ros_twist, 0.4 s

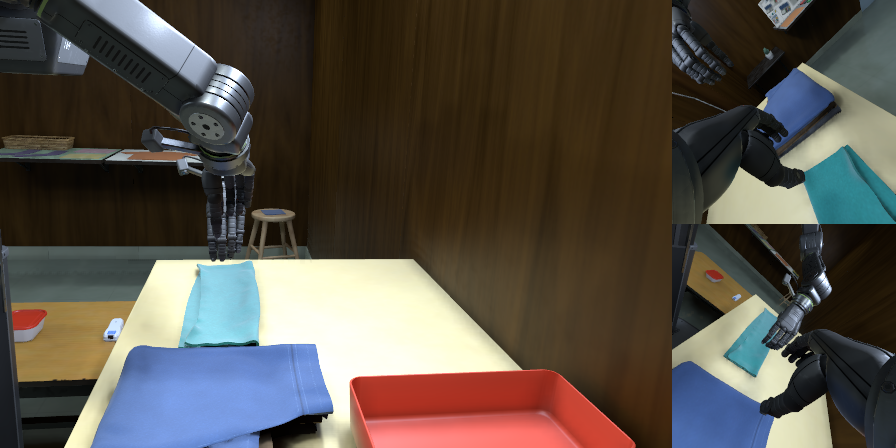R 394 -363 272, 2 14 -99, 9 99 14, 64, tips 12 1 105, 18 78 105, 3 78 105, -11 78 102, -23 77 91. L 383 -186 177, 0 0 -100, -1 100 0, 49, tips 12 -8 105, 18 -70 106, 3 -71 105, -11 -71 102, -23 -73 92. Base. Camera 419 -1160 454, 17 96 -23, 99 -16 4

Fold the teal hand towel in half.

right_twist: {linear: {x: 0.000, y: 0.001, z: -0.052}, angular: {x: 0.00, y: 0.00, z: 0.00}}
right_gripper: {position: 0.064}
right_thumb: {thumb_x: 0.000, thumb_y: 0.000, thumb_z: 0.000}
right_index: {index_x: 0.000, index_y: 0.000, index_z: 0.000}
right_middle: {middle_x: 0.000, middle_y: 0.000, middle_z: 0.000}
right_ring: {ring_x: 0.000, ring_y: 0.000, ring_z: 0.000}
right_little: {little_x: 0.000, little_y: 0.000, little_z: 0.000}
left_twist: {linear: {x: 0.000, y: 0.001, z: -0.052}, angular: {x: 0.00, y: 0.00, z: 0.00}}
left_gripper: {position: 0.050}
left_thumb: {thumb_x: 0.000, thumb_y: 0.000, thumb_z: 0.000}
left_index: {index_x: 0.000, index_y: 0.000, index_z: 0.000}
left_middle: {middle_x: 0.000, middle_y: 0.000, middle_z: 0.000}
left_ring: {ring_x: 0.000, ring_y: 0.000, ring_z: 0.000}
left_little: {little_x: 0.000, little_y: 0.000, little_z: 0.000}
cmd_vel: {linear: {x: 0.000, y: 0.000}, angular: {z: 0.000}}
